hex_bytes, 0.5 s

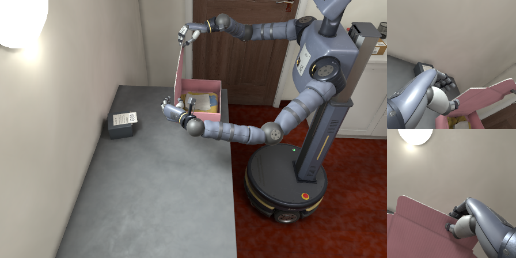R -46 721 1315, -59 75 -32, -79 -61 4, 0, tips 16 38 124, 21 54 126, 4 51 125, -12 50 122, -28 51 109. L -78 840 1033, 5 21 98, 100 0 -5, 30, tips 15 -25 124, 21 -70 126, 4 -69 126, -12 -70 122, -28 -71 109. Base. Camera 1879, 1 70 71, 100 -1 0

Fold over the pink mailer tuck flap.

8097767ED6287F8752FFF7F47FE80A7FB7F07FD80A7EB7FE80681D8047F880C809800800800800800800B0D800800800800800800800800800800800800800800800800800800
